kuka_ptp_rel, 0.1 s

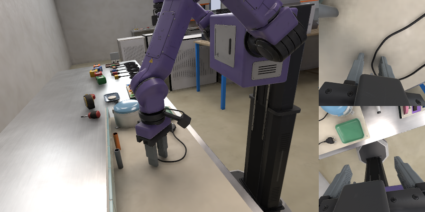R joints 143 28 71 112 105 101 -138, 356 -44 271, 0 0 -100, 0 -100 0, 94. L joints 141 -2 -16 111 32 -38 -64, 458 333 14, 0 0 -100, -69 -72 0, 34. Torso joints 735. Base. Camera 473 800 379, -7 -91 -41, -99 12 -10

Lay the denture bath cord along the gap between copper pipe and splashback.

R: PTP_REL {A1 -0.07, A2 -0.13, A3 -0.04, A4 -0.16, A5 -0.01, A6 0.01, A7 -0.06}
L: PTP_REL {A1 -0.53, A2 0.21, A3 0.06, A4 -0.24, A5 -0.07, A6 0.35, A7 -0.15}
